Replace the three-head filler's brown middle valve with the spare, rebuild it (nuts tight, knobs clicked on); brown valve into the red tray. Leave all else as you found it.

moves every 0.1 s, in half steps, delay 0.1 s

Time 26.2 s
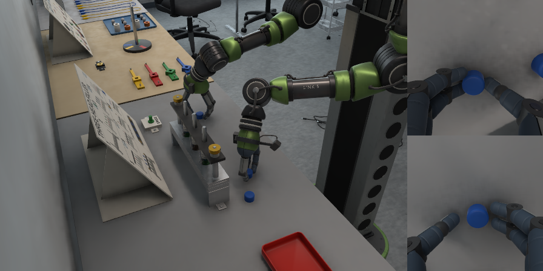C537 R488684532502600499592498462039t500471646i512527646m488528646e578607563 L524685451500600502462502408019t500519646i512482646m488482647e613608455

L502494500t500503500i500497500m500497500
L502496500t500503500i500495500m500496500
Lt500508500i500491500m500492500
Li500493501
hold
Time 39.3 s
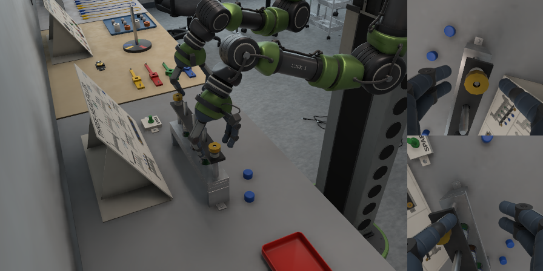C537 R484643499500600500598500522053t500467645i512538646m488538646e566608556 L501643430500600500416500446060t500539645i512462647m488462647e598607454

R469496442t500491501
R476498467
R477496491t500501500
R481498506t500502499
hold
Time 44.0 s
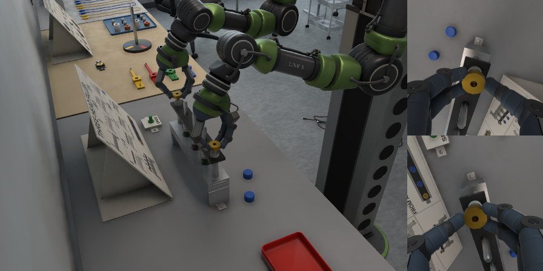C537 R474639492502600500598498522020t500480644i512516646m488516646e555607548 L500640430501600501416502446020t500519645i512482646m488482646e596607453

R502486500
hold
hold
hold
R507480505500502500500 L506480499500498500500
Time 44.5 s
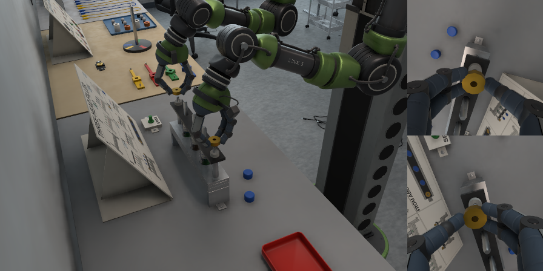C537 R474637492502600500598498522020t500479644i512516646m488516646e555607547 L500637430501600501416502446020t500519645i512482646m488482646e596607453

R515468508500506500500 L515470496500494500500
R536478521500520500500 L538482487500482500500
R559506531502532500500 L563514480500470500500
R579546544502544500500 L586554472500458498500
R591578549502550500500 L596584472500454498500
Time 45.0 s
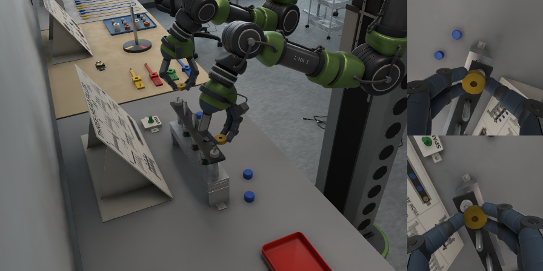C537 R479635495502600500599498512020t500479644i512516646m488516646e557607549 L505636428501600502421502439020t500519645i512482646m488482646e598607453

R593602550502550502500 L596604470498452498500
R589618549502548500500 L594618471498454498500
R581628546502544500500 L588624471498456498500
R575632544500542500500 L586630472498458498500
R568636539500538500500 L580632474498460500500
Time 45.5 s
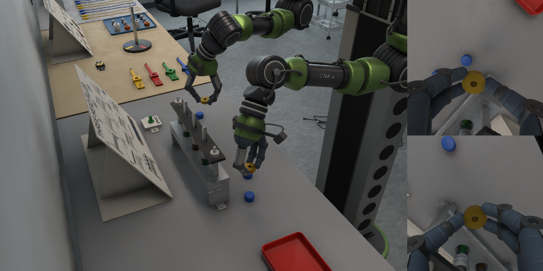C537 R496655504502600501598498480020t500479644i512516646m488516646e570608561 L523656422502600502443503418020t500519645i512482646m488482646e614608456

R560638534500534500500 L573632477498464500500
R545626526500524500500 L559620483498472500500
R530610518500516500500 L542602489500482500500
R515582510 L523576495500490500500
R507556505 L512552497
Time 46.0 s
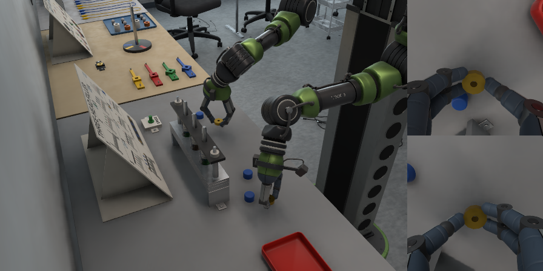C537 R505681509502600500593498463020t500479644i512516646m488516646e575607567 L535681418502600502461503408020t500519645i512482646m488482646e621607459

R504530502 L506530501
hold
hold
R502500500500500502500
hold
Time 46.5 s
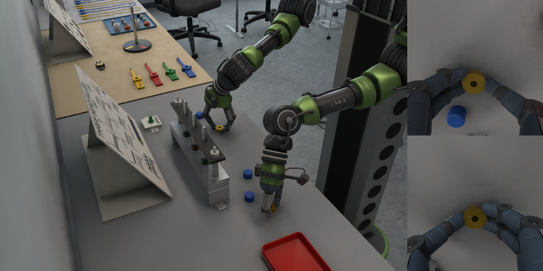C537 R506685509502600500592498462020t500479644i512516646m488516646e574607567 L535685418502600502462503408020t500519645i512482646m488482646e620608459

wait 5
R500498502
hold
hold
hold
R502498500t500507498i500493497m500493498 Lt500492498i500506498m500507498
Rt500502499i500497499m500498499 L502496500t500497499i500502499m500503499
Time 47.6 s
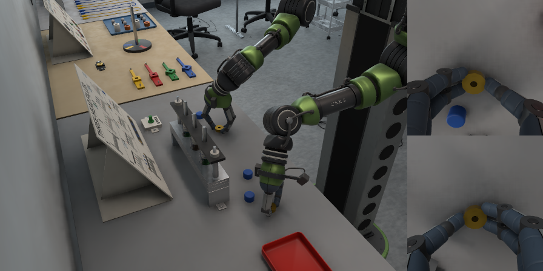C537 R505685509502600500592499462020t500479644i512516646m488516646e574607566 L535685418502600502462503408020t500519645i512482646m488482646e620608459

R502496500t500499500i500501500m500501500 Lt500501500i500499500m500499500
Rt500498500i500502500m500502500 Lt500502500i500498500m500498500
Rt500497500i500504500m500503500 L502496500t500503500i500497500m500497500
Rt500496500i500504500m500504500 Lt500504500i500496500m500496500
Rt500492500i500510500m500510500 Lt500508500i500491500m500492500
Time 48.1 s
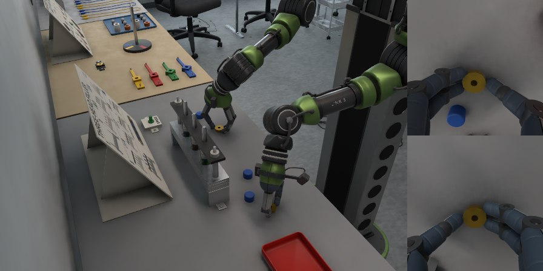C537 R505684509502600500592499462026t500476645i512519646m488519646e574607567 L535684418502600502462503408026t500522645i512480646m488479647e620608459

Rt500495500
Rt500497501m500507500
R502498500
L502496502t500504500i500496500m500496500
L502474502t500507500i500494500m500494500
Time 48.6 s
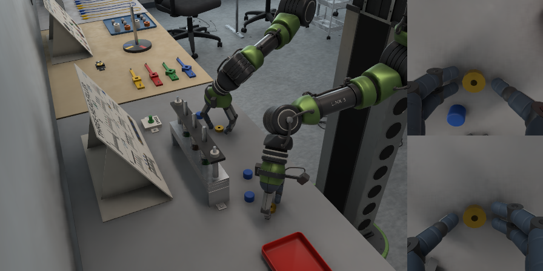C537 R505684509502600500592499462041t500470646i512528647m488529646e574607567 L535684418502600502462503408041t500530645i512471646m488471647e620608459

L500448502
L495412505500502500500
L488386513500506500500m500498500
L477370523500512500500
L466366534500518500500
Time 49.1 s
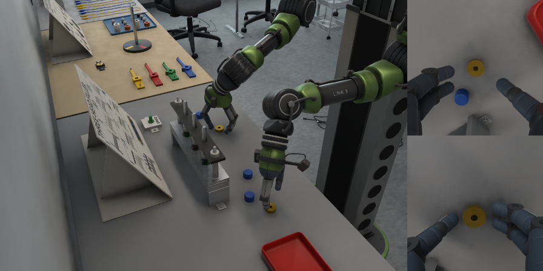C537 R505684509502600500592499462042t500470646i512529647m488529646e574607567 L534672419502600502460503408053t500536645i512466646m488466647e622607459

L452370546500524502500
L441376555500528502500
L434386564500532502500
L425392571500536502500
L420402579500540500500
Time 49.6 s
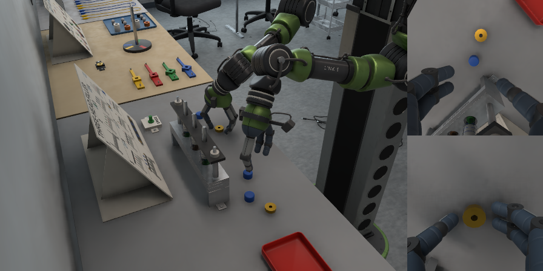C537 R505684509502600500592499462042t500470646i512529647m488529646e574607567 L524648428501600501446501416053t500536645i512466646m488465647e617608457

L415410582500542500500
L409420585500544500500
L406430589502546502500
L402442593502548502500
L400454594500550502500
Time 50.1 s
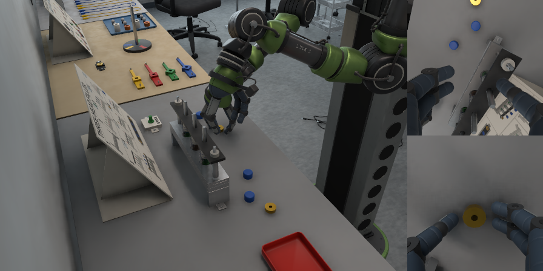C537 R505684509502600500592499462042t500470646i512529647m488529646e574607567 L507633443501600500425501434053t500536645i512466646m488465647e602608455

L400474594500548502500
L406498589500546502500
L429532570500534502500
L454562547502524502500
L479590524
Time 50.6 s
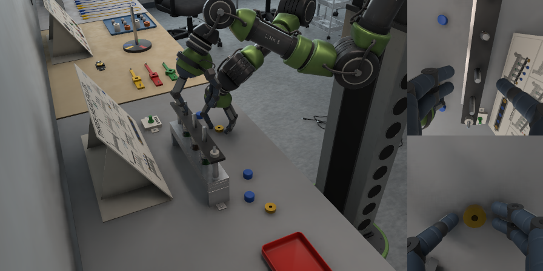C537 R505684509502600500592499462042t500470646i512529647m488529646e575607567 L489632460501600499409500459053t500536645i512466646m488465647e585605458

L493606509502506502500
L500596502
L502574500
L502544500
hold
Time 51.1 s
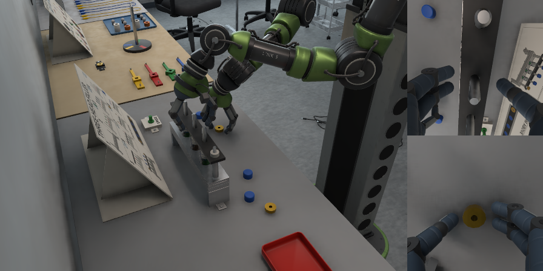C537 R505684509502600500592499462042t500470646i512529647m488529646e575607567 L487648461500600500408500462053t500536645i512466646m488465647e588605458

hold
hold
hold
hold
L504500499t500496500i500505500m500505500
hold
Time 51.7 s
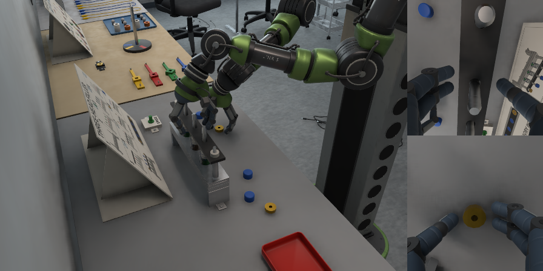C537 R505684509502600500592499462042t500470646i512529647m488529646e575607567 L487649461500600500408500462053t500536645i512466646m488465647e589606458

Lt500495500m500505500
Lt500496500i500504500m500505500
Lt500496500i500504500m500505500
Lt500496500i500504500m500505500
Lt500496500i500504500m500505500
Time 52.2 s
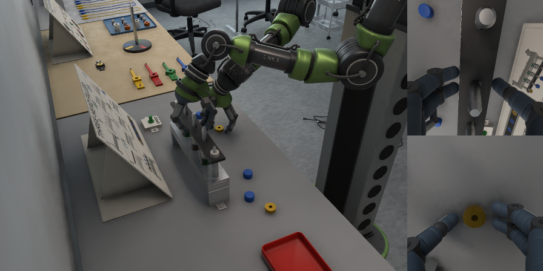C537 R505684509502600500592499462042t500470646i512529647m488529646e575607567 L488650461500600500408500462040t500530645i512473646m488473647e589606458

Lt500499500i500504500m500501500
Lt500498500i500501500m500502500
Lt500493498i500505499m500506498
Lt500488497i500508498m500510497
Lt500487496i500509497m500510497
Li500510497m500511497
hold
Lt500488497
L504492500
L504486500
L504480500
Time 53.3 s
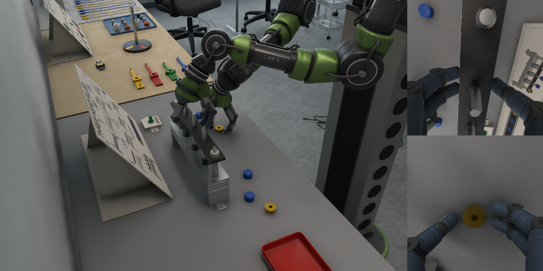C537 R505684509502600500592499462042t500470646i512529647m488529646e575607567 L488649461500600500408500462035t500527645i512475646m488475646e589606458

L502478500
hold
L502488500
hold
hold
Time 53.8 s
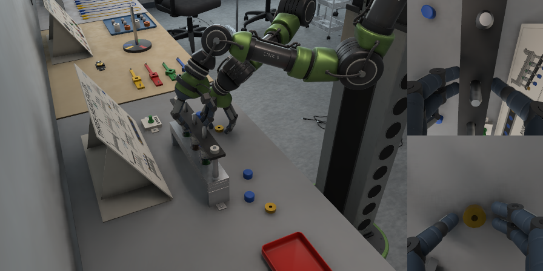C537 R505684509502600500592499462042t500470646i512529647m488529646e575607567 L488647461500600500408500462035t500527645i512475646m488475646e589606458

hold
L502492500
L502484500
L502476500
L502470500
L502468500
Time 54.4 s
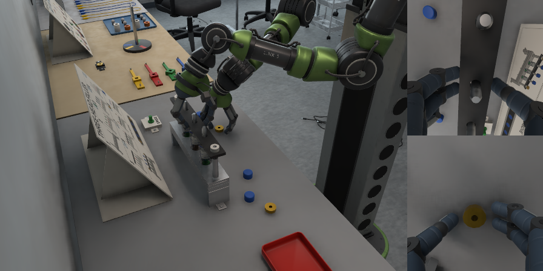C537 R505684509502600500592499462042t500470646i512529647m488529646e575607567 L488645461500600500408500462035t500527645i512475646m488475646e588606458

L502470500
hold
hold
hold
hold
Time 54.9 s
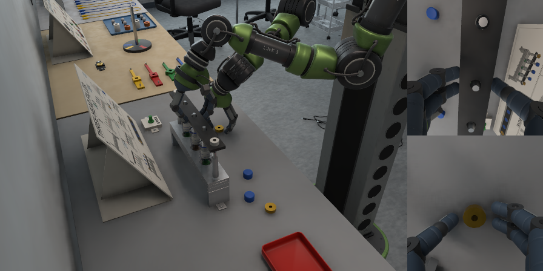C537 R505684509502600500592499462042t500470646i512529647m488529646e575607567 L488641461500600500408500462035t500527645i512475646m488475646e588605458

hold
L502482500
L500468500
L500460500
L500462500
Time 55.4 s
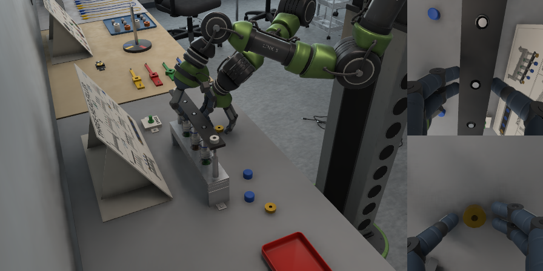C537 R505684509502600500592499462042t500470646i512529647m488529646e575607567 L488638461500600500408500462035t500527645i512475646m488475646e587605458

L502472500
hold
hold
hold
hold
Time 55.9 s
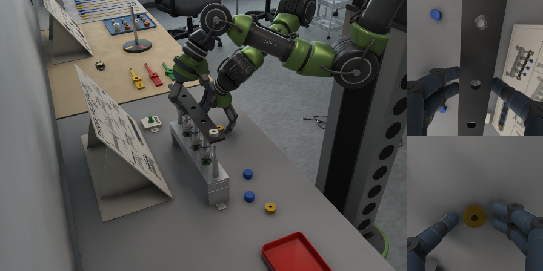C537 R505684509502600500592499462042t500470646i512529647m488529646e575607567 L488634461500600500408500462035t500527645i512475646m488475646e586605458

R502472500t500505500i500496500m500496500 L515498480500494500500
R500442496i500495500m500495500 L529498457500488500500
R494404481500498500500t500505500i500495500 L547498429500482500500
R489382462500496498500t500505500i500495500m500495500 L557498410500476500500
R479370441500494498500t500505499m500497500 L563496399500474500500
R473370424500492496500t500516494i500488496m500488496 L568498393500472500500
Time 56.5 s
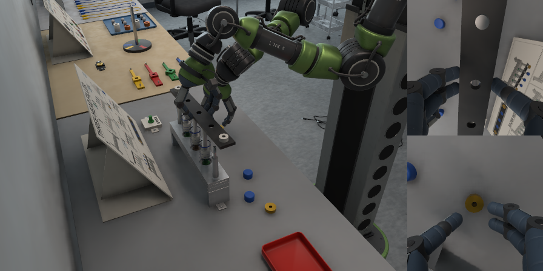C537 R504673507501600500593499463030t500476646i512523647m488524646e574607567 L493634453500600500411500455035t500527645i512475646m488475646e590606457

R469372411499492496500t500505498i500497499m500497499 L568498393500472500500
R467378405499490496500t500496502i500502501m500501501 L568498393500470500500
R464382399499490496500t500492503i500505502 L568496393500470500500
R464386397499490496500 L568496393498470500500
R461390390499488496500 L568496393498472498500
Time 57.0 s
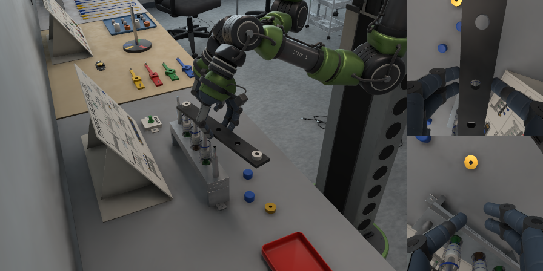C537 R499650491504600500595496468023t500480645i512520646m488520646e564608554 L505634433500600501421500439035t500527645i512475646m488475646e599607454

R460398386499488496500 L567498395498472498500
R458410382499488496500 L567496397498472498500
R458428384499488496500 L565496401498474500500
R464464401498490498500 L554498418498478500500
R473506424498492498500 L542498439500484500500
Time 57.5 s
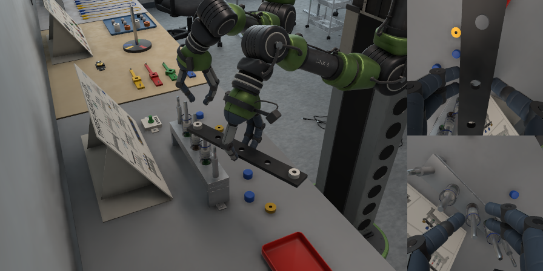C537 R490631467507600499597493476025t500478645i512521646m488521647e548602529 L518634411500600501434501425035t500527645i512475646m488475646e605608454

R483556456 L524496465498490500500
R493590479 L514496484
R497594494
R500578500
R502548502
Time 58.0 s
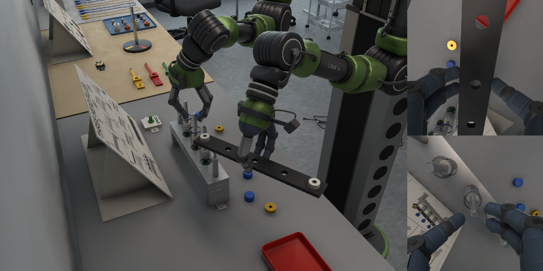C537 R487640460508600500597492478025t500478645i512521646m488521647e546601527 L522634405500600500439500421035t500527645i512475646m488475646e606608453

R502526502
hold
hold
hold
hold
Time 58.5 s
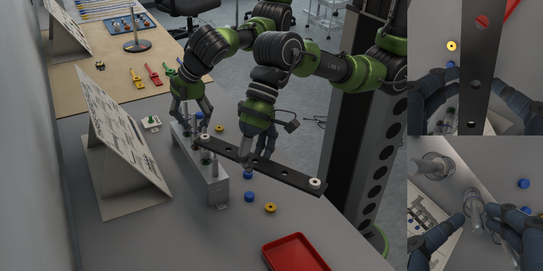C537 R487647459508600499597492478025t500478645i512521646m488521647e547601528 L522634405500600500439500421035t500527645i512475646m488475646e606608453

hold
hold
R501498504 L500498502
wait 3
Rt500503500i500496500m500496500
Rt500504500m500495500
Rt500504500i500495500m500495500
Rt500504500i500495500m500495500
Rt500504500i500496500m500495500
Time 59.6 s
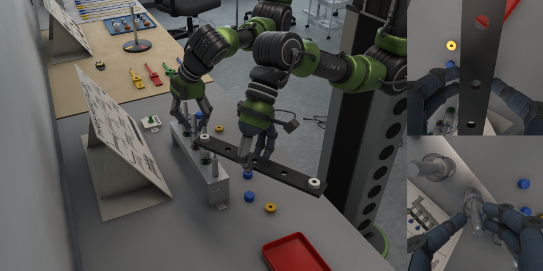C537 R487647460508600499597492478017t500482645i512516646m488516647e547602528 L522634405500600500439500421035t500527645i512475646m488475646e606608453

Rt500504500i500495500m500495500
Rt500504500i500495500m500495500
Rt500504500i500495500m500495500
Rt500504500i500495500m500495500
Rt500499500i500500499m500495500
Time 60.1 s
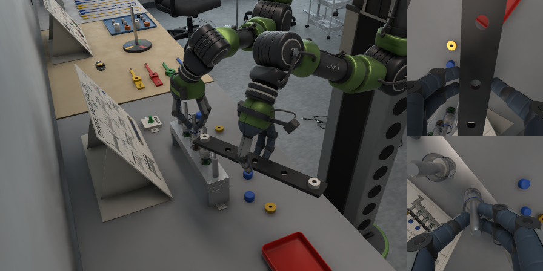C537 R487647460508600499597492478006t500487645i512511647m488509647e547602528 L522634405500600500439500421035t500527645i512475646m488475646e606608453

Rt500502499i500497499m500499499
Rt500506497i500495497m500498498
Ri500495498
Rt500505498i500494498
hold
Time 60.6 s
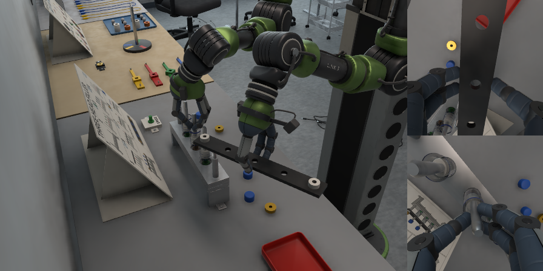C537 R487647460508600499597492478002t500489645i512511647m488505645e547602528 L522634405500600500439500421035t500527645i512475646m488475646e606608453

hold
R502480502
R502460502
R502438500
R502428502
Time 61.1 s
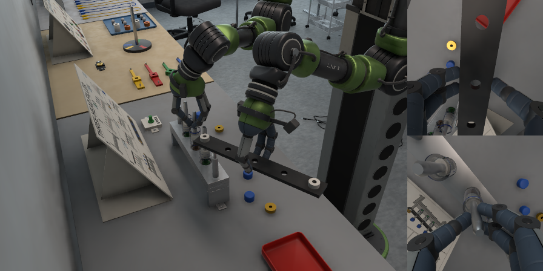C537 R487644460508600499597492478002t500489645i512511647m488505645e547601528 L522634405500600500439500421035t500527645i512475646m488475646e606608453

R502432502
R502444502
R502462502
hold
hold
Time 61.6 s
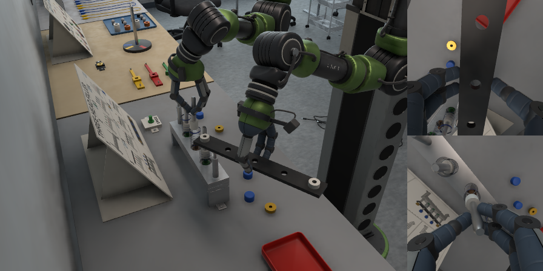C537 R487633460508600499597492478002t500489645i512511647m488505645e546601526 L522634405500600500439500421035t500527645i512475646m488475646e606608453

hold
hold
hold
R507488509
R514482518
R531490544500504500500
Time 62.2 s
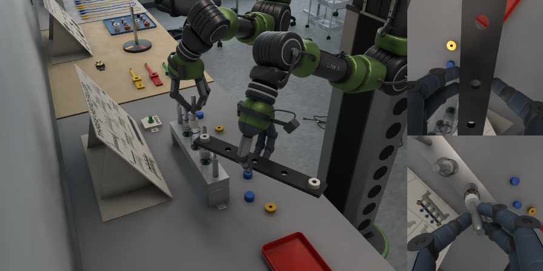C537 R487632460508600499597492478002t500489645i512511647m488505645e546600526 L522634405500600500439500421035t500527645i512475646m488475646e606608453

R548508570500508498500
R555532595500510496500 L501496504
R551550609500512496500
R538566618500512496500
R524576618500512496500
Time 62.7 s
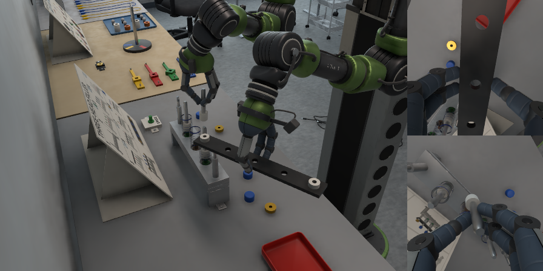C537 R494635472509600499596491474002t500489645i512511647m488505645e553605536 L522634405500600500439500421035t500527645i512475646m488475646e606608453

R508582618500512496500t500503499i500493497
R494586614500510498500
R482588611500510498500
R471590605500510498500
R462592598502510498500
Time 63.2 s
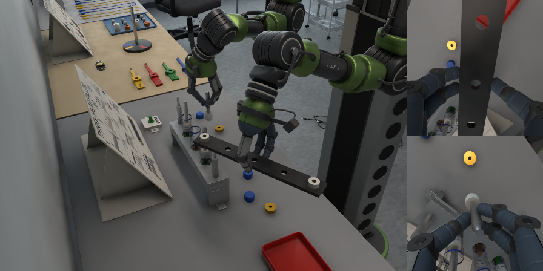C537 R496650493511599498594489467002t500489645i512511647m488505645e563608553 L522634405500600500439500421035t500527645i512475646m488475646e606608453

R457592585502508498500
R464586564
R477574543500504500500
R487556523
R497540512
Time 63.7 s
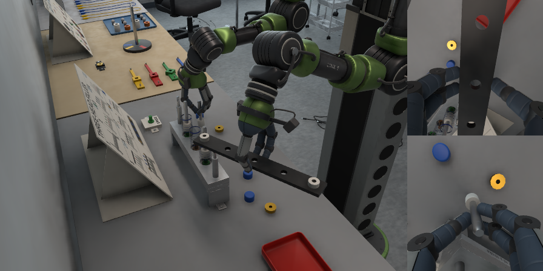C537 R489667508513599498592488463002t500489645i512511647m488505645e566608556 L522633405500600500439500421035t500527645i512475646m488475646e606608453

hold
R502510502
hold
hold
hold
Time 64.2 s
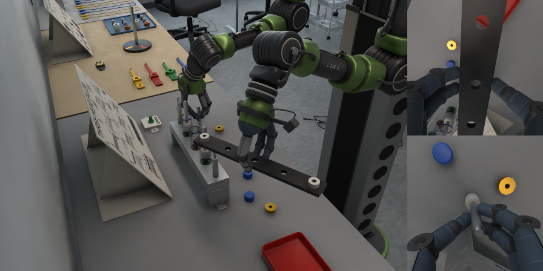C537 R488672509512599498592488462002t500489645i512511647m488505645e566608557 L522633405500600500439500421035t500527645i512475646m488475646e606608453

Rt500502499i500495498
Rt500501500i500498500
R502496500t500499500i500501500m500501500
Rt500498500i500502500m500503500
Rt500497499i500503499m500504500
Rt500496500i500504500m500505501
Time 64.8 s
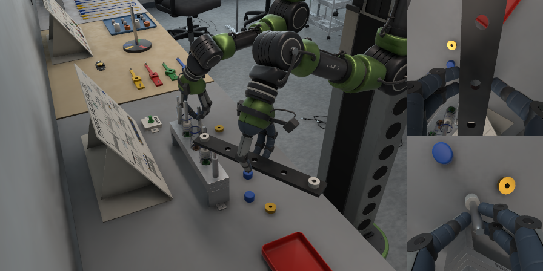C537 R488672509512599498592488462006t500487645i512513647m488506645e566608557 L522633405500600500439500421035t500527645i512475646m488475646e606608453

Rt500492500i500508500m500512501
Rt500493501m500512501
Rm500509501
Rm500505501
R502494502t500496500i500504500m500505501
